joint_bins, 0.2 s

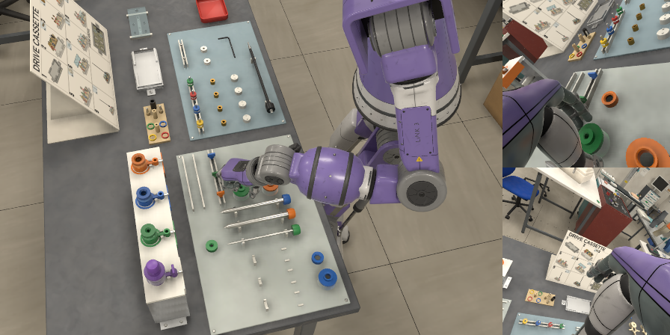R joints 120 24 -78 123 -100 102 -84, 355 3 479, 0 0 -100, 100 0 0, 96, tips 15 -12 123, 21 106 124, 4 106 125, -13 107 122. L joints -16 25 3 116 37 -55 -21, 293 240 30, 0 0 -100, -90 43 0, 49, tips 15 -15 125, 24 -79 125, 6 -78 126, -10 -41 66. Torso joints 533. Base. Camera 191 944 1141, 6 -57 -82, -99 -11 0

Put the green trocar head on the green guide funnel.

128 128 128 128 128 128 128 255 128 128 128 128 128 128 128 128 128 128 128 128 128 128 127 127 128 129 128 129 128 128 128 128 128 128 128 128 128 128 128 128 128 128 128 128
